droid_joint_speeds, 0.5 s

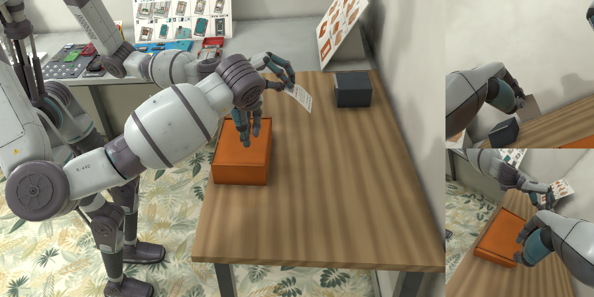R joints 39 35 -30 102 72 -84 -47, 603 -148 912, 0 -3 -100, 12 99 -3, 25, tips 21 35 153, 30 80 155, 6 80 155. L joints 13 19 -25 105 -66 -21 87, 704 94 921, 84 -17 -52, -53 -1 -85, 0, tips 22 -48 152, 30 -63 155, 6 -66 154. Torso joints 551. Base. Camera 718 -963 1531, -18 76 -62, 98 13 -11

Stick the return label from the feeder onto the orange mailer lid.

[0.00, 0.00, 0.00, 0.01, 0.00, 0.00, 0.00, 0.79, 0.000, 0.000, 0.000, 0.000, 0.000, 0.000, 0.000, 0.000, 0.000, -0.21, -0.16, -0.17, 0.20, -0.23, -0.14, -0.08, 1.00, 0.000, 0.009, 0.002, -0.001, -0.007, 0.002, -0.002, -0.002, 0.000, -0.002, 0.000, 0.000, 0.000]
